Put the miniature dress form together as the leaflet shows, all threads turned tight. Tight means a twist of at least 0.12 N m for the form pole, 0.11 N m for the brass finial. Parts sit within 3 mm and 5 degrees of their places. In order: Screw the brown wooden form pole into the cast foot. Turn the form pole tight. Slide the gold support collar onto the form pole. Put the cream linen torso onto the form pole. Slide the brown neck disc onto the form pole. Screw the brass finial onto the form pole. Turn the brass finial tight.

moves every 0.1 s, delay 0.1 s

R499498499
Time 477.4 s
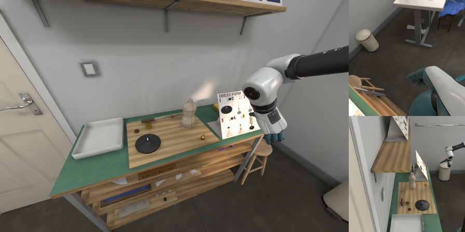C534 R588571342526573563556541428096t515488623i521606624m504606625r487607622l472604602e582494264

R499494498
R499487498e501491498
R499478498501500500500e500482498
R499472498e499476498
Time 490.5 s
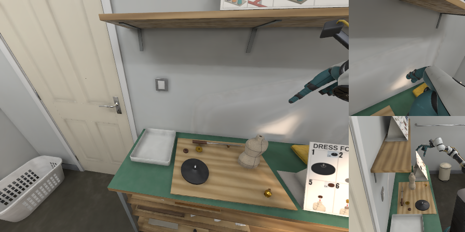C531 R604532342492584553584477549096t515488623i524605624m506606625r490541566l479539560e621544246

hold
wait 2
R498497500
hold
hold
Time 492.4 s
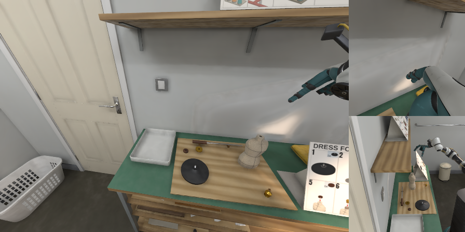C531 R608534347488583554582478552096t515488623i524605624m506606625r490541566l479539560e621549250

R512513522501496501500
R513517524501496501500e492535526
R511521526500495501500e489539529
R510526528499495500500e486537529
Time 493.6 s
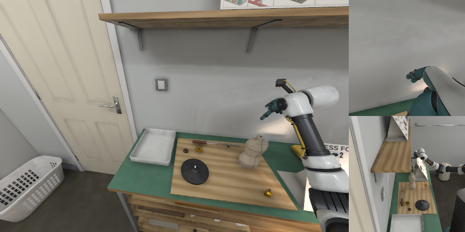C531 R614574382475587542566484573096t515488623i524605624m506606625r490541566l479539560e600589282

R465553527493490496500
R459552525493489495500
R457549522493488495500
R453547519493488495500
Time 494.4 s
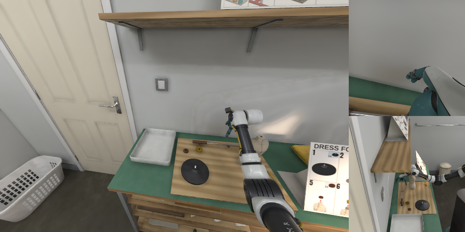C531 R582616400478596515537494593096t515488623i524605624m506606625r490541566l479539560e568604298

R456525505496489495500
R460520503497490496500
R466517501497491497500
R472512501498493497500
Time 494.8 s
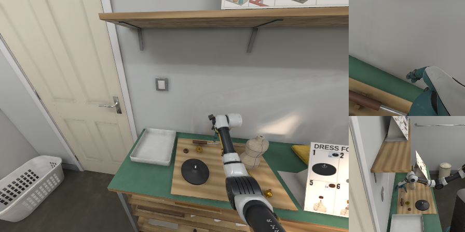C531 R564627402483598506521498598096t515488623i524605624m506606625r490541566l479539560e555606300

R478508500498494498500
R485504499499496498500
R492501499
hold
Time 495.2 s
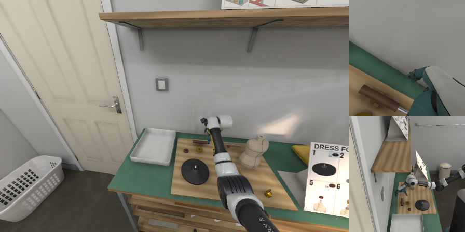C531 R555632403486599502513500599096t515488623i524605624m506606625r490541566l479539560e549606301

hold
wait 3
R500498498
R500498497
hold
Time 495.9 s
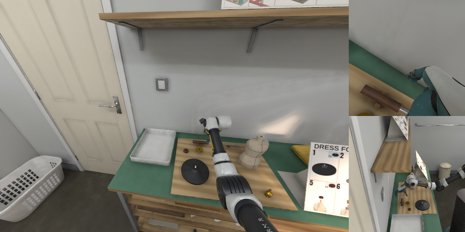C531 R554632403486599502512500599096t515488623i524605624m506606625r490541566l479539560e548606301

hold
hold
R499499499t500501500i500499500m500499500
R499500499t500504501i500497501m500496500
R499501499t500508502i500493502r500500499l500500499
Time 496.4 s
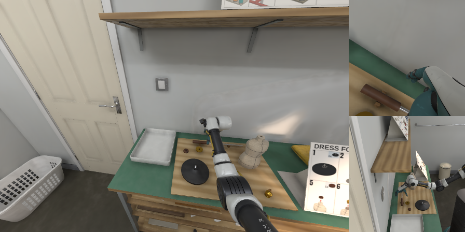C531 R554633402486599502512500599096t515488623i524605624m506606625r490541566l479539560e549606301

R499501498t500505501i500495501m500496500r500499500
R499502498t500507502i500496501
R498502499t500513502i499494501m500494501r500500498l500500498
R498502499t500502500i500501500m500499500r500501500l500500501
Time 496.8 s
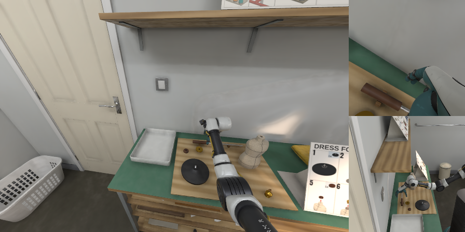C531 R554634402486599502512500599089t515496625i524599626m506601625r490540566l479539559e549607300

R498502499t500508501i500497501m500495501r500501498l500500499
R499503498t500495498i500500499m500497499r500500501l500500501
R499503498t500499499i500493499m500496500
R499503498m500496499
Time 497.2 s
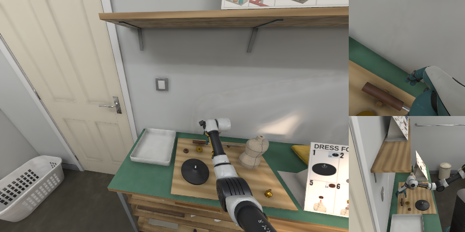C531 R554636402486599502512500599079t515501626i523595627m506596626r490540565l478539559e548607300

R498502499500499500500t500501499i500499499m500495500
R498502499t500503500i500497500
R498502499500500500500t500503500i500495500m500495500
R499502499t500504500i500495500m500495500
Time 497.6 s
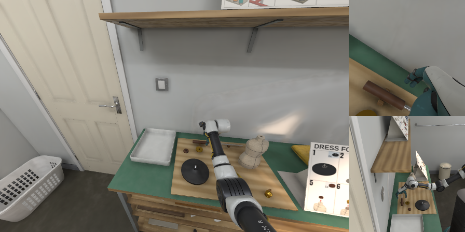C531 R554638402486599502511500599074t515502625i523591625m506591625r490540566l478539559e548608300

R499502499t500509500i500496500m500495500
R499502499t500503500i500496500m500495500
R498502498t500503500i500495500m500495500
R498502498t500503500i500495500m500495500
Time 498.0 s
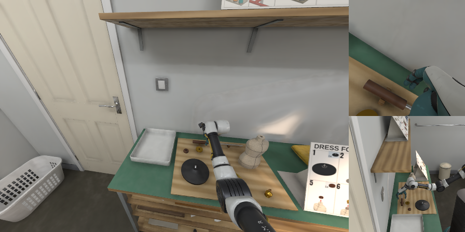C531 R554640402486599501512500599062t515508625i523585625m506585625r490540566l478539559e548608300

R498502499t500508500i500495500m500495500
R499504499t500503500i500495500m500495500
R498505499t500508500i500491500m500490500
R498507498t500510500i500495500m500495500
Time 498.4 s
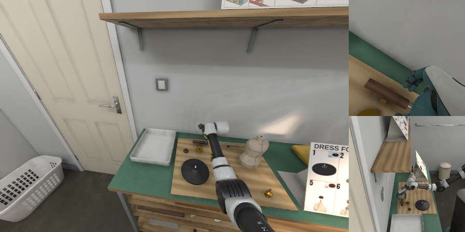C531 R553642402486599502512500599051t515513625i523578625m506579625r490540566l478539559e548609299

R498507498i500495500m501495500
R499505499t500503499i500497499m500497499
Rt501512497i500490498m500490498r500500498l501500498
Rt500504499i500498500m500498500r499500500l501500500
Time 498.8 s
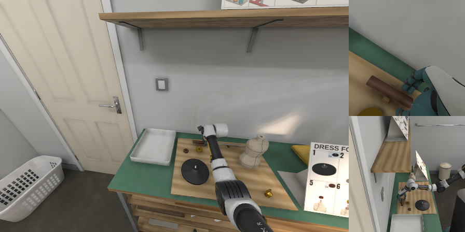C531 R553645402486599502512500599035t515522624i523572625m506572625r490540566l478539559e547609299

Rt501512498i500496500m500496499r500500498l500500498
Rt499504501i500494501m500493501r500500501l500500501
Rt499507502i500490501m500490501r500500501l500500501
Rt499497501i500495500m500496501
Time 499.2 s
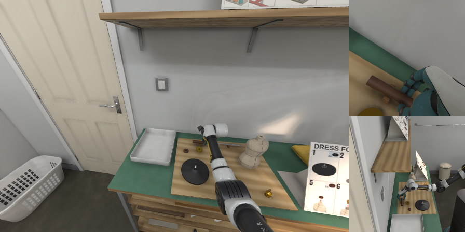C531 R553645402486599502512500599020t516530624i524565625m506565625r490540565l479539558e547609299

Rt501510497i499499499m500499498r500500499l500500499
Rt503523490i499495496m500495495r500500497l501500497
Rt503529487i498491495m499491494
Rt503525489i498489496r500500497l501501497
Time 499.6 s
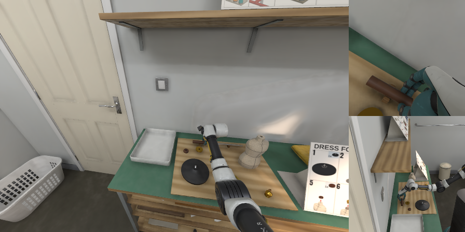C531 R553645402486599501512500599018t516531624i523564625m506564625r490540564l479539558e547609299

Rt503526490i498485496m499486495r500500497
Rl500500498
R500497499500500500500r500500497l500500498
Rt503527489l500500498
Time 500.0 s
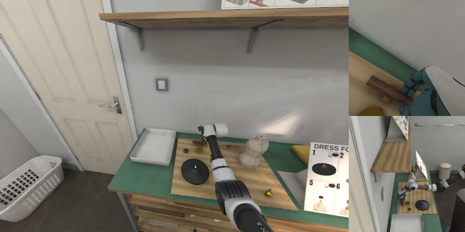C531 R553645402486599501512500599016t515532623i523563625m506563625r490540561l479540555e547609299

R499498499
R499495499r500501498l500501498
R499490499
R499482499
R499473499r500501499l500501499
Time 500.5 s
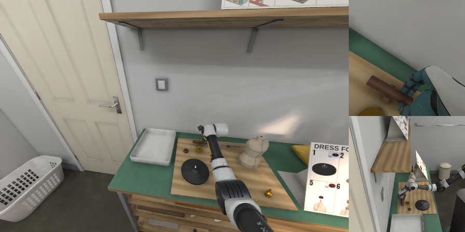C531 R553644402486599501512501599016t515533623i523563625m506564625r490541558l478541552e547609299

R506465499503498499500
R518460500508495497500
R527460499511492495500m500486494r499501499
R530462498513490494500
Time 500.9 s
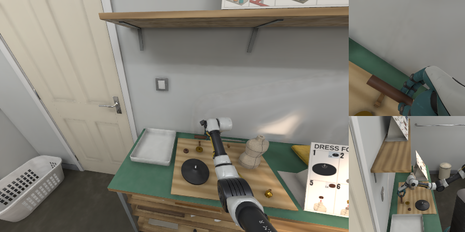C531 R556632402487599506509495600016t516533623i523563625m506564625r490541557l478542551e551608299

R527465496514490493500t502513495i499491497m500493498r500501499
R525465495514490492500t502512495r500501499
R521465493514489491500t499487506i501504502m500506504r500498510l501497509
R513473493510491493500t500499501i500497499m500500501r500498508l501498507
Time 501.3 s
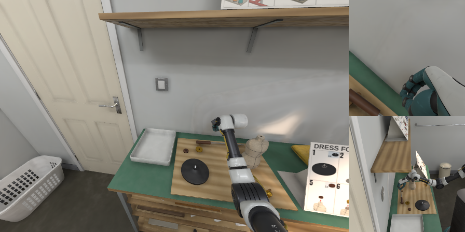C531 R568617402496597524493476597000t517549619i523556624m506552621r490542556l478542551e562609296

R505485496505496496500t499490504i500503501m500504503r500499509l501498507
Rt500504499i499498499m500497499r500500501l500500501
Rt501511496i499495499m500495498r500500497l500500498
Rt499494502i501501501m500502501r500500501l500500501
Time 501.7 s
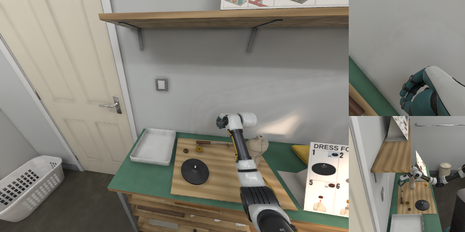C531 R572610402500595532484468593000t516542622i523557624m506555624r490540565l479539559e567609294

Rm500504502
R499501499499500500500t499490503r500500502l500500502
R497505500497501501500t500492502i500504501m500505501r500500501
R496508501496502502500t500496500
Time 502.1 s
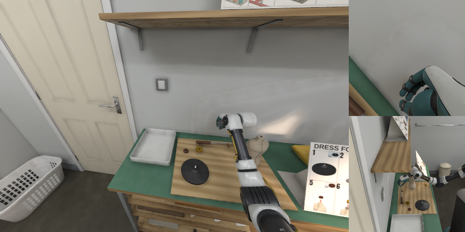C531 R572610402500595532484469594005t515537624i524558625m506557625r490540566l479539559e567609294

R494509502495502503500t500496500i500503500m500504500
R494511502495502503500t500496500i500503500m500503500
R493511502494503503500m500503500
R492513501494503503500t500496500i500504500m500504500
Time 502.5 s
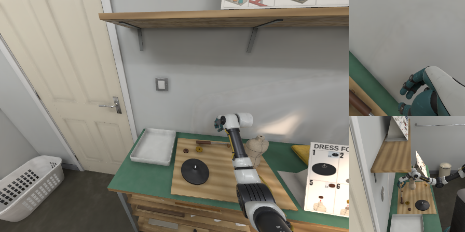C531 R570615402497597525488475596014t515532624i524561625m506561625r490540566l478539559e564608296

R491512501494503504500
R492511501494504504500t500495500i500505500m500505500
R491509502494504503500t500497500i500503500m500503500
R491508501494504503500t500494500i500505500m500505500
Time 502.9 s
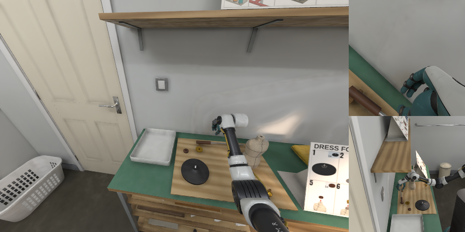C531 R567621403493598517494483598023t515528624i524565625m506566625r490540566l478539559e560607298

R493504500493503503500t500497500i500503500m500502500
R494502498493503503500t500494500i500506500m500505500
R494501498494503503500t500497500i500503500m500503500
R495505497495503502500t500494500i500505500m500506500
